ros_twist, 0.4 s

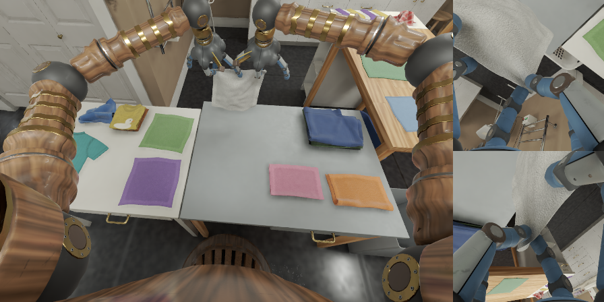R 833 -76 1164, 39 -8 -92, 90 -19 39, 1, tips 0 -8 178, 115 0 177, 2 13 179, -115 0 177. L 832 124 1161, 38 -8 -92, -90 18 -39, 2, tips 0 7 178, 116 0 177, -2 -14 180, -116 0 177. Base. Head 5 58. Camera 108 6 1670, 52 5 -85, 9 -100 0

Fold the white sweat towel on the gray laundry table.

right_twist: {linear: {x: 0.042, y: -0.002, z: 0.022}, angular: {x: -0.02, y: -0.08, z: -0.05}}
right_gripper: {position: 0.000}
right_thumb: {thumb_x: 0.000, thumb_y: 0.000, thumb_z: 0.000}
right_index: {index_x: 0.000, index_y: 0.000, index_z: 0.000}
right_middle: {middle_x: 0.000, middle_y: 0.000, middle_z: 0.000}
right_ring: {ring_x: 0.000, ring_y: 0.000, ring_z: 0.000}
left_twist: {linear: {x: 0.055, y: 0.001, z: 0.022}, angular: {x: 0.01, y: -0.07, z: -0.06}}
left_gripper: {position: 0.000}
left_thumb: {thumb_x: 0.000, thumb_y: 0.000, thumb_z: 0.000}
left_index: {index_x: 0.000, index_y: 0.000, index_z: 0.000}
left_middle: {middle_x: 0.000, middle_y: 0.000, middle_z: 0.000}
left_ring: {ring_x: 0.000, ring_y: 0.000, ring_z: 0.000}
cmd_vel: {linear: {x: 0.000, y: 0.000}, angular: {z: 0.000}}
head: {pan: 0.00, tilt: 0.00}
